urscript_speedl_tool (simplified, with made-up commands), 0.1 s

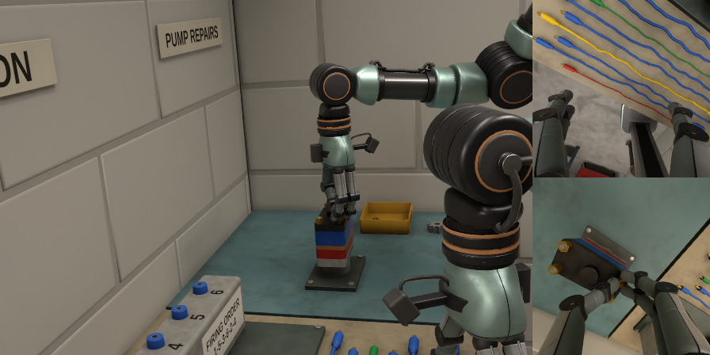R 103 377 1114, 0 100 0, 35 0 -94, 0, tips 0 -11 145, 12 7 146, -12 6 146. L 158 358 487, 0 100 0, -18 0 98, 126, tips 0 75 145, 12 -74 147, -12 -74 147. Base. Camera 521, -2 26 97, 100 8 0

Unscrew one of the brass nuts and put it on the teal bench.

right: speedl(in_tool([0.004, 0.007, -0.007, 0.01, 0.01, -0.28]), a=5)
right: rq_move(255)
right: set_thumb([0.000, 0.000, 0.000])
right: set_index([0.000, 0.000, 0.000])
right: set_middle([0.000, 0.000, 0.000])
left: speedl(in_tool([0.000, 0.000, 0.000, 0.00, 0.00, 0.00]), a=5)
left: rq_move(0)
left: set_thumb([0.000, 0.000, 0.000])
left: set_index([0.000, 0.000, 0.000])
left: set_middle([0.000, 0.000, 0.000])
set_base([0.000, 0.000, 0.00])
